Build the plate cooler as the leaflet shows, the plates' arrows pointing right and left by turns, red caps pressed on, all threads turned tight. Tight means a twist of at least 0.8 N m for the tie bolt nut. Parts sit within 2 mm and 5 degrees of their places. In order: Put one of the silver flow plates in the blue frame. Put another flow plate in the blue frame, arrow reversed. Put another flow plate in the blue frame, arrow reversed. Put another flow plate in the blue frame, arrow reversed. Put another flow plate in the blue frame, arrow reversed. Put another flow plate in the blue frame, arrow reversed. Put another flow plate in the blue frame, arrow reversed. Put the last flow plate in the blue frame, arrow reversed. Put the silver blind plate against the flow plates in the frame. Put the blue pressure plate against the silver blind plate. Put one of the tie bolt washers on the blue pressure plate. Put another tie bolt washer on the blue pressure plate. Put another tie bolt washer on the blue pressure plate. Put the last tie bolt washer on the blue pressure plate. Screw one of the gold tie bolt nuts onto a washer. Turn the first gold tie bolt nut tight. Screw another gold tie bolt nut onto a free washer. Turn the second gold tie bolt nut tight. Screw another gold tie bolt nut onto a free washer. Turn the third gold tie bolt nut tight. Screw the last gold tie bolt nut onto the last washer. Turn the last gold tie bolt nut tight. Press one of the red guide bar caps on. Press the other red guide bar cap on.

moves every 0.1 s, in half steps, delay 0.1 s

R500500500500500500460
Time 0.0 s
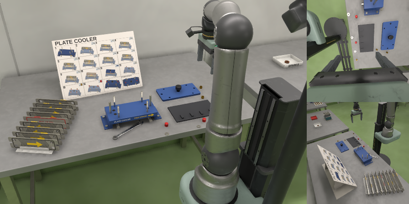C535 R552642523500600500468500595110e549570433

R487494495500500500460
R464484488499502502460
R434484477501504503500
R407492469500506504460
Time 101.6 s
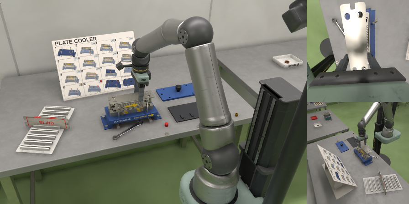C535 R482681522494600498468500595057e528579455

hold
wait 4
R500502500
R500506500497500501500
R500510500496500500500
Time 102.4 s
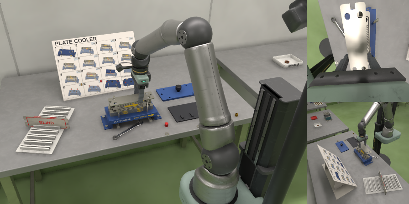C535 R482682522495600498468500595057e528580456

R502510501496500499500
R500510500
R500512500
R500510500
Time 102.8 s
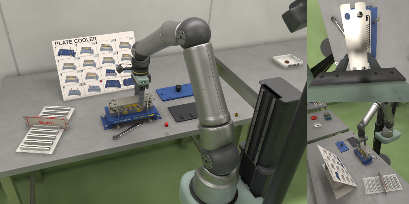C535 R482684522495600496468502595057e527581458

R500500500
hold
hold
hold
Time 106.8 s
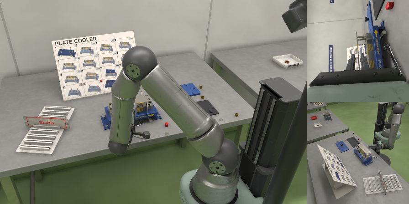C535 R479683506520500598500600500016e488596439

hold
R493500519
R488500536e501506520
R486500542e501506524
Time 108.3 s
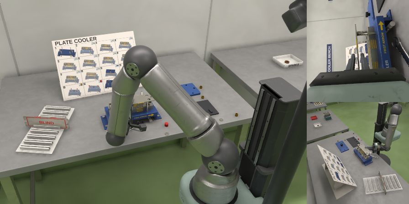C535 R475683517520500598500600500016e488597444

hold
hold
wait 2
R500496500
R500486500e499486502
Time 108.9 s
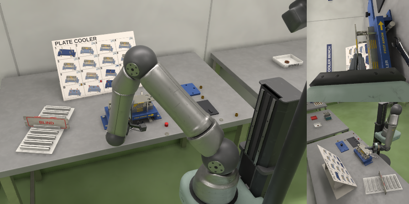C535 R475683517520500598500600500003e488597444

R500472500e497472503
R500460500e499460502
R500450500e506452496
R500450500e506454496
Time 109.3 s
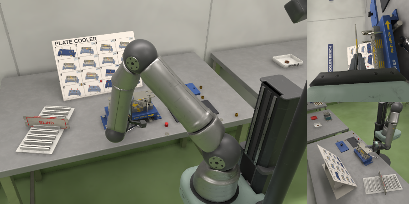C535 R475677517520500598500600500003e488591444

R500456500e501458498
R500458500e498460499
R500458500e499460502
R500458500e500460500
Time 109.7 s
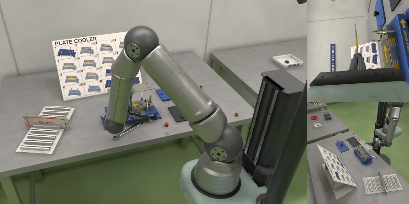C535 R475667517520500598500600500003e489581444

R500460500e500460500
R500462500e497462501
R500470500e492468505
R500484500e492482505
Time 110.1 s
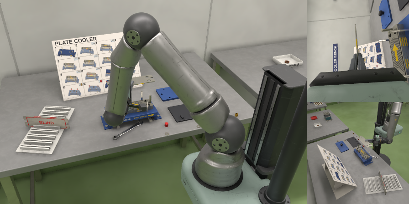C535 R475658517520500598500600500003e489572444

hold
hold
hold
hold
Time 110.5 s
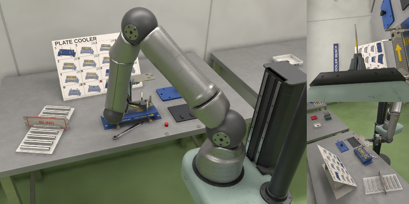C535 R475656517520500598500600500003e488570445

R500496500501500503500
R503478499504508512500
R506462500505518526500
R510462502503530542500
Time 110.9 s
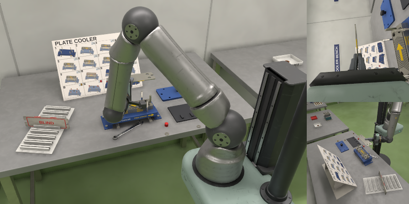C535 R475654517522500598496600501003e489569444

R514472503501538554500
R514482503494540560500
R510492502485538561500
R508498501479532560500
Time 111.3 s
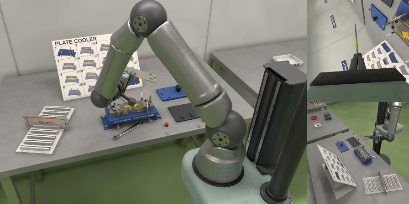C535 R478648518545513588460591507003e495564444

R506502500477526560500
R502504501474520561500
R497508501473514560500
R496510500473508558500
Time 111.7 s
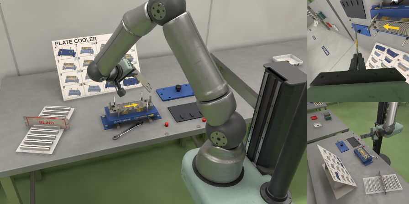C535 R479648518547550572424564505003e508555444

R496510500475504559500
R494510500476500562500
R491510501480498563500
R490512503485496563500
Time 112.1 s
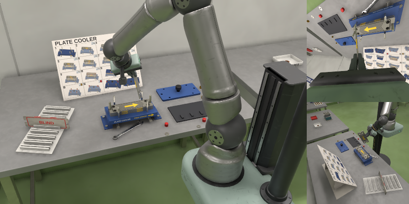C535 R478651518519579558403524500003e523548441

R489512502486496563500
R489510500489496562500
R489510502493496562500
R490514505497498563500
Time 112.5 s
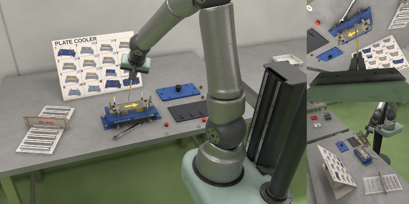C535 R475653518477584550403475498003e534544438

R493514506499500564500
R492516503501502565500
R490518503501504565500
R492522503503508565500
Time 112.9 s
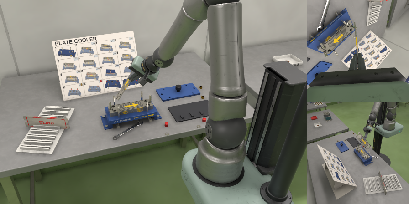C535 R474656520441564550426433498002e541546447

R497526507505512566500e500562622
R497536507505514564500
R501544509505516564500
R502562507504516555500
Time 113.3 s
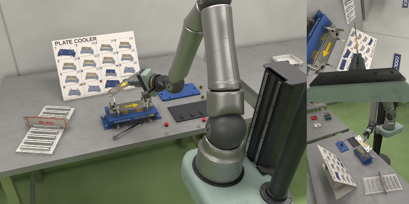C535 R473662521423528557467406500002e540559472

R502580505503514542500e490658627
R502578501503510527500e503636593
R502558501e508590552
R501532498499500502500
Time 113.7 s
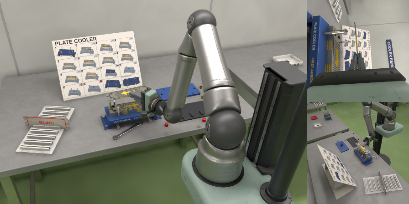C535 R474677522425501566499400500002e539590499

R498512499
hold
R500500500
hold
